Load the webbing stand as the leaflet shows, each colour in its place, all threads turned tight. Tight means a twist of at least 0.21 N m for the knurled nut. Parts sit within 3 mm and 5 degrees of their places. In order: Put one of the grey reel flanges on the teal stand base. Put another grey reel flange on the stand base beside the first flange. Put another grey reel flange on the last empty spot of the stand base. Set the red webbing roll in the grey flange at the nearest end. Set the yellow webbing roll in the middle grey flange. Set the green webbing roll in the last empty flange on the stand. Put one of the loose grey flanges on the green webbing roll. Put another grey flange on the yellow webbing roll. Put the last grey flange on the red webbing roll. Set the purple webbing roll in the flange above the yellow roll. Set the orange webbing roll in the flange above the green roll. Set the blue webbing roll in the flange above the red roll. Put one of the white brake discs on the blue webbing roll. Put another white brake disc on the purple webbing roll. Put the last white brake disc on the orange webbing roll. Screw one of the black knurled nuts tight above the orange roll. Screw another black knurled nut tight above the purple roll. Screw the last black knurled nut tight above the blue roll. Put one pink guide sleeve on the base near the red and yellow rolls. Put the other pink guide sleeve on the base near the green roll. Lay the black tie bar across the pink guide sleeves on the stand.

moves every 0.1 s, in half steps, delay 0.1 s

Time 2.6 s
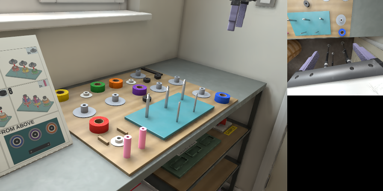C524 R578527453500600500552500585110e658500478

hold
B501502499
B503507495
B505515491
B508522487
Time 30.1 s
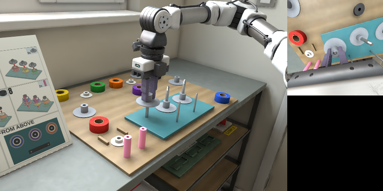C524 R510580419500600500570500572022e585518469

R502552501e498518504
R500548500
R500530500
R500514500500500500518
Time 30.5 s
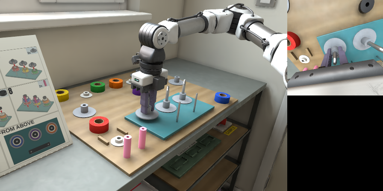C524 R510591419500600500570500572022e584522470

R500506500
R500504500
hold
hold
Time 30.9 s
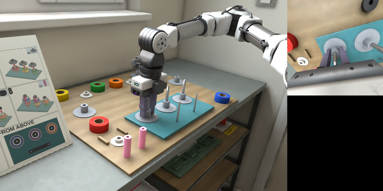C524 R510593419500600500570500572034e583523470

hold
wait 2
R500480500500500500534
R498456499
R494430499
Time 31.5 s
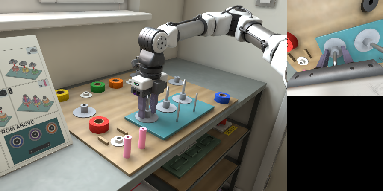C524 R510591419500600500570500572040e583523470

R490414497e498456490
R478408491e486448484
R464412483
R442432472
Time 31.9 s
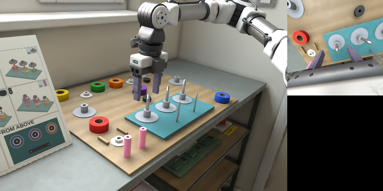C524 R507574418500600500570500572074e582514467

R425460467
R416496463
R416528463e418512466
R424554465e426522468
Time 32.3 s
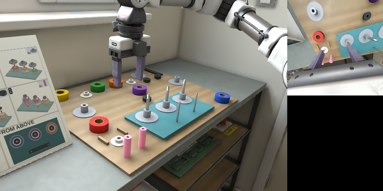C524 R495564412500600500570500572074e567511461

R434570470e437534474
R447580477e451542481
R461582484e461540484
R478568491
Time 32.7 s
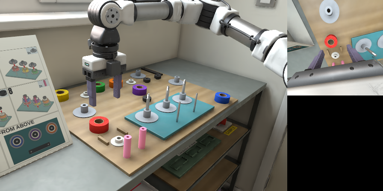C524 R478578404501600500570499572074e552517454

R491546495
R497524501
R500510500
hold
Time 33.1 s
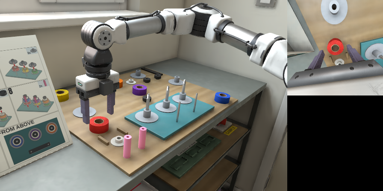C524 R475589403500600500570500572074e549523453

hold
hold
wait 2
R502508501
R501516503
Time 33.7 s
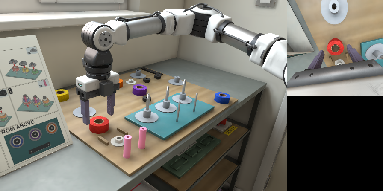C524 R475589403500600500570500572074e549523453

R499528502
R500532500499502502477
R501524498
R500512500500500500500
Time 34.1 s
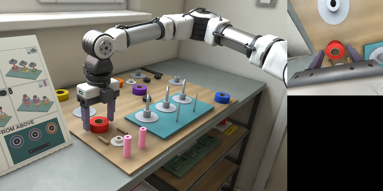C524 R475595403499600500570500571074e549526454

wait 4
R500500500500500500492
hold
hold
R505480503e506480501
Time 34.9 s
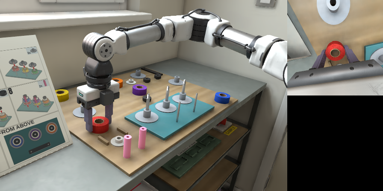C524 R475596403500600500570500571057e549527454

R515460506
R533442515
R553434523
R567434531
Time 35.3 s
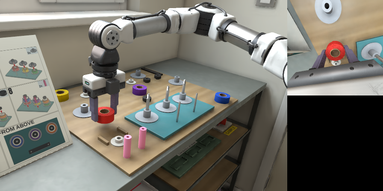C524 R480587406499600500570501571057e553522456

R574438535e575460530
R578444536e580462528
R581450536e585470527
R584464537
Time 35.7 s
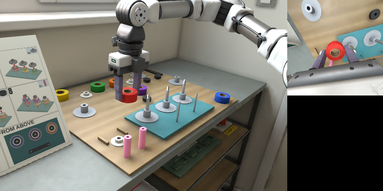C524 R496573413499600500570501571057e569514463

R581486536
R551532522
R519572508e512528511
R502572501
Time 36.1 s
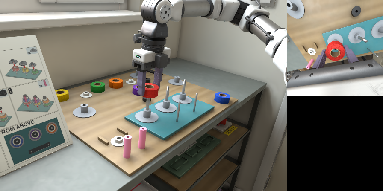C524 R510575419499600500570501571057e586514468

R498548499
R500524500
R500508500
R500502500
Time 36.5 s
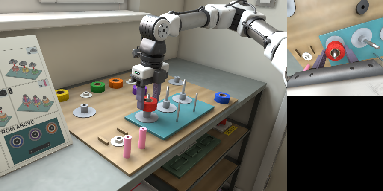C524 R510584419500600500570500571057e585518469

hold
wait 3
R499504502
R499508502
R500514500
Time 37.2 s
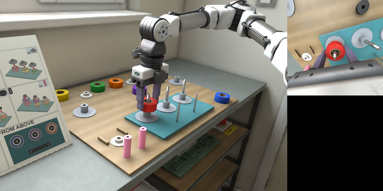C524 R510585419500600500570500571057e585519469

R500516500
R500510500
hold
hold
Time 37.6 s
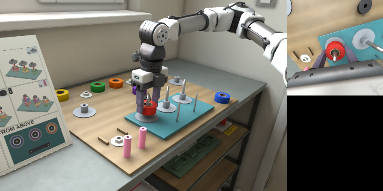C524 R510588419500600500570500571057e584520469

R500504500
R500510500
R500516500
R500520500
R500516500
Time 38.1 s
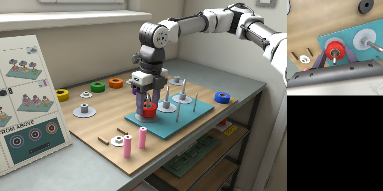C524 R510590419500600500570500571057e584521470

R500510500500500500517
hold
R500502500
hold
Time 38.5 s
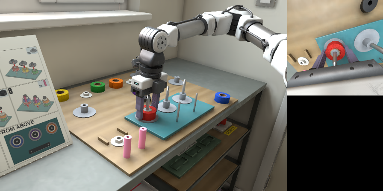C524 R510592419500600500570500571057e584523470

hold
hold
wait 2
R498480499
R492458503e498476495
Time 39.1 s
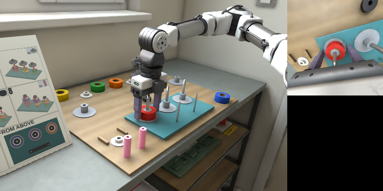C524 R510592419500600500570500571074e584523470

R463444514502500501500e485468490
R434444526503500504500e465474484
R414458531504500505500e450488483
R404474537504500505500e440496480
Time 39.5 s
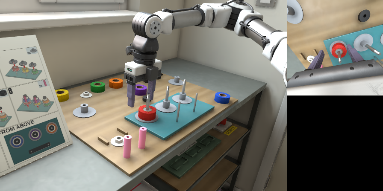C524 R502582422499600501570500571074e580518468

R400488540504500505500e433504476
R398496539504500505500e433508474
R398500539504500505500e430512470
R398504539506500505500e432512466
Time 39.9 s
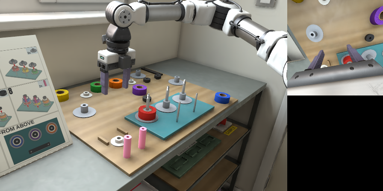C524 R481578430496600504570500571074e566518463

R397510541506500505500e432516462
R397512541506500505500e430518457
R398516539506500505500e427524450
R398520539503500506500e426528443
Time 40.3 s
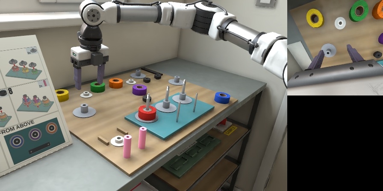C524 R459579439493600507570500571074e551521454

R403526539503500506500e423532435
R412532535506500505500e425534427
R438534524
R463532514
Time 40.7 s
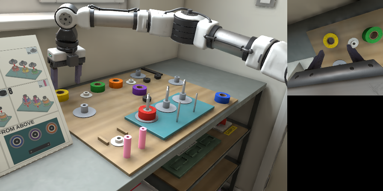C524 R438584447490599509570500571074e534528440

R485522508
hold
R499502502
hold
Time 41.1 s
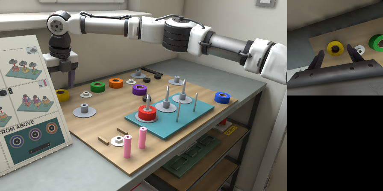C524 R433589449490599510570500571074e529532434

hold
hold
hold
R500508500
R500518500
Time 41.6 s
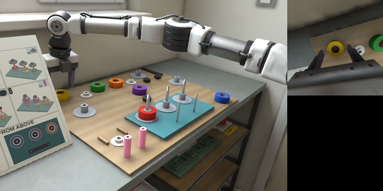C524 R433589449489599511570500571074e529532434

R500528500
R500532500502500501477
R500524500
hold
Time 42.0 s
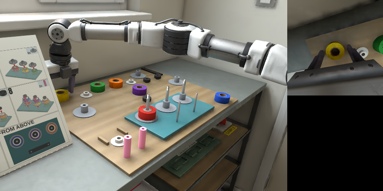C524 R433595449489599511570500571074e529535435

R500502500
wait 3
R500502500500500500492
hold
hold
R514488498
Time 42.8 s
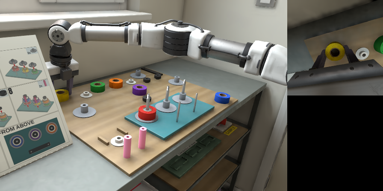C524 R433596449489599512570500571057e530535435

R531476496
R560466493e558464566
R584464490e581456579
R599464489e589460576
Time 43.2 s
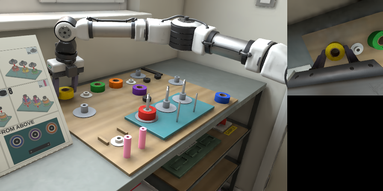C524 R440591448489599512570500571057e537531444

R601464488e588464564
R601466488e589462554
R603468489e587466546
R603468489e588468539
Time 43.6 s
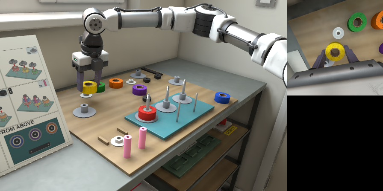C524 R462584446488599512570500571057e556522458

R601468488e587470532
R601468488498500499500e590470527
R602470486e590474522
R604470487e591476516
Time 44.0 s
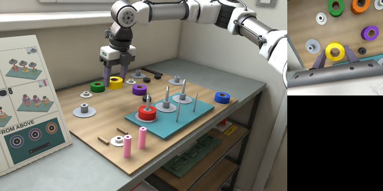C524 R484577443488599512570500571057e576516466

R603472489e589480511
R603474489e594482506
R603476489e596484503
R604484487e598488497
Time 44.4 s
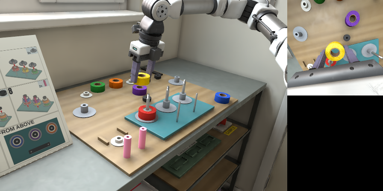C524 R507571440488599512570500571057e596511469

R597498488
R563538492
R526572498
R504572500
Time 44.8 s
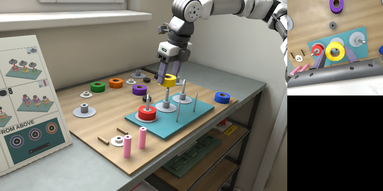C524 R526572438488599512570500571057e615511469

R500548500
R500524500e497502501
R500510500e500498500
hold
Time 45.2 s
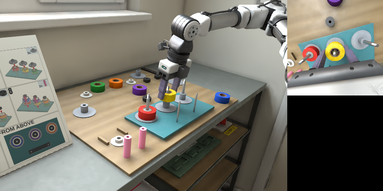C524 R527584438489599511570500571057e614516470

hold
hold
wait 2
R500504500
R500510500
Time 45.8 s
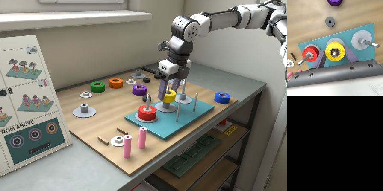C524 R526584438488599511570500571057e614516470

R500514500
R498514499
R498510499
R500504500
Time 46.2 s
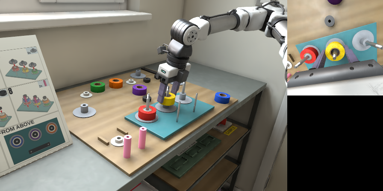C524 R526587438489599511570500571057e613518471

hold
hold
R500504500
R500510500
R500516500
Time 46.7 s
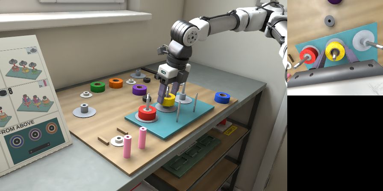C524 R526588438489599511570500571057e613518471

R500520500
R500516500
R500510500500502500517
R500504500
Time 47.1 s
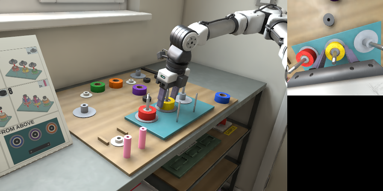C524 R526591438489599511570500571057e613520471

R500502500500500500500
hold
hold
hold
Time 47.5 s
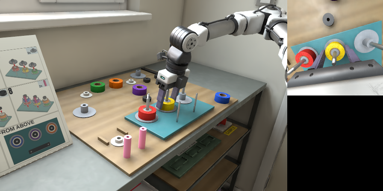C524 R526592438489599512571500571069e613520471

R500500500
hold
hold
R496478503
R487458507e498474495
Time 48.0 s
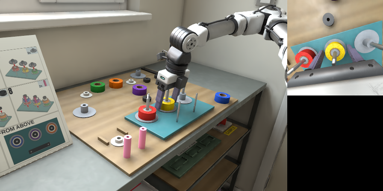C524 R526592438489599511571500571074e613521471

R459452522498502499500
R429458537496502495500
R411472548494504495500
R407484553496504495500e421502499
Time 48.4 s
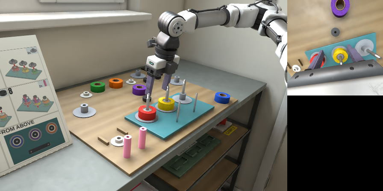C524 R515582444491599509572500570074e607517471

R406492555496504495500e419504496
R404496554495504497500e416512492
R404502554496504498500e413518488
R404506554497504496500e410516482
